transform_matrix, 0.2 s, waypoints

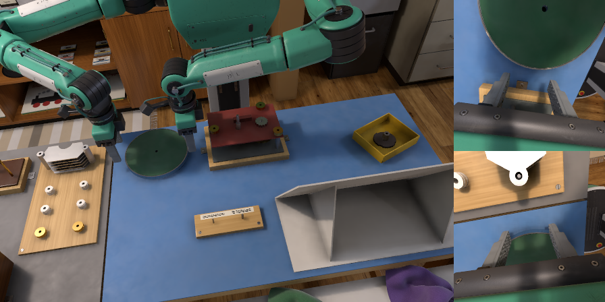R 447 -350 48, -1 0 -100, -100 -2 1, 60. L 447 -147 49, 0 0 -100, -100 -3 0, 60. Base. Camera 1145 -76 784, -65 2 -76, 12 99 -7
right matrix: 0.020 -1.000 -0.007 0.447 -1.000 -0.020 0.003 -0.350 -0.003 0.007 -1.000 0.048; gripper: 0.060
left matrix: 0.025 -1.000 0.002 0.447 -1.000 -0.025 0.004 -0.147 -0.004 -0.002 -1.000 0.049; gripper: 0.060
base: 0.000 0.000 0.000

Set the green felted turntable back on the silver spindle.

right matrix: 0.020 -1.000 -0.007 0.448 -1.000 -0.020 0.003 -0.350 -0.003 0.007 -1.000 0.041
left matrix: 0.025 -1.000 0.002 0.445 -1.000 -0.025 0.004 -0.149 -0.004 -0.002 -1.000 0.042
